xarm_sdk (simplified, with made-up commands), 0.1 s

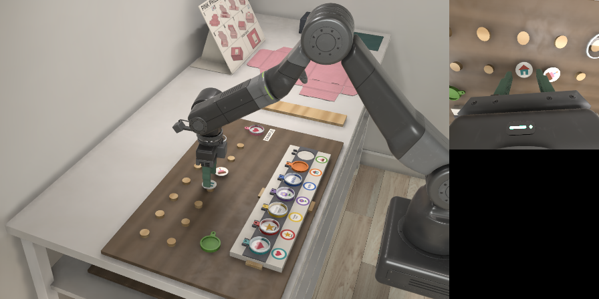R 651 7 52, 0 -1 -100, 16 -99 1, 51. Base. Camera 223 1006 886, 30 -77 -56, -93 -37 2
arm.set_servo_cartesian([650.8, 6.9, 52.2, 179.6, 0.1, 9.2])
arm.set_gripper_position(397)
base.move(0.0, 0.0, 0.0)

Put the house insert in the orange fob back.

arm.set_servo_cartesian([652.3, 7.6, 51.7, 179.8, 0.0, 9.1])
base.move(-0.1, -0.2, 0.0)
